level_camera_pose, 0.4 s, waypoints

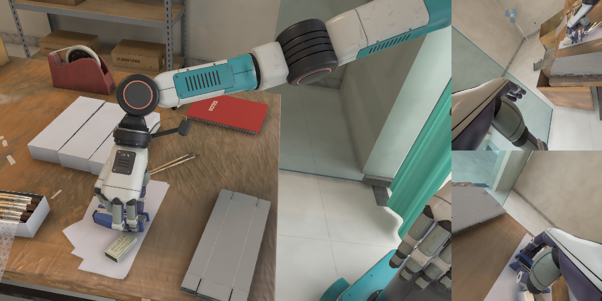R -130 497 392, 0 100 -2, -14 -2 -99, 28, tips 16 28 119, 23 71 122, 6 72 122, -8 30 75, -18 31 67. L 294 357 259, 0 100 0, 80 0 60, 93, tips 15 10 122, 21 -103 119, 4 -105 123, -13 -106 119, -28 -101 98. Camera 525, 5 64 77, 100 -8 0
R467624348500600498486498401028t500500500i500500500m500500500r500500500l500500500 L573589315500600500580500560093t500500500i500500500m500500500r500500500l500500500

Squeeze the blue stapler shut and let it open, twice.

R474623347494595469486468406011t502529488i498478495m500478493r500498494l502499493
